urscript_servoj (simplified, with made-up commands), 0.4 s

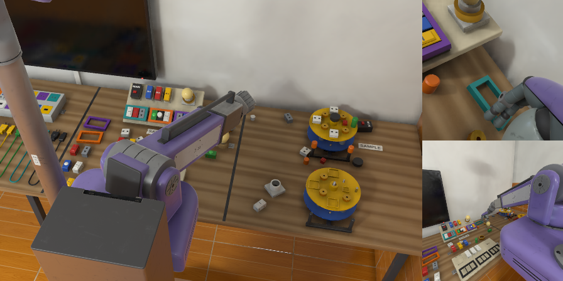R joints 19 69 126 35 -46 -62, 681 -125 44, 0 0 -100, 92 40 0, 37, tips 15 22 122, 24 73 123, 7 74 123, -9 31 78, -18 32 70. Torso joints 702. Base. Camera -623 -305 1312, 68 13 -72, 19 -98 0
servoj([0.3306, 1.2055, 0.126, 0.6033, -0.7973, -1.0791])
rq_move(154)
set_thumb([0.015, 0.022, 0.122])
set_index([0.024, 0.073, 0.123])
set_middle([0.007, 0.074, 0.123])
set_ring([-0.009, 0.031, 0.078])
set_little([-0.018, 0.032, 0.070])
set_torso([0.702])
set_base([0.000, 0.000, 0.0000])

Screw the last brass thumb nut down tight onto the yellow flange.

servoj([0.3298, 1.1677, 0.135, 0.6246, -0.7660, -1.1088])
rq_move(187)
set_thumb([0.015, 0.027, 0.122])
set_index([0.024, 0.065, 0.123])
set_middle([0.006, 0.067, 0.123])
set_ring([-0.008, 0.032, 0.077])
set_base([0.000, 0.000, 0.0002])
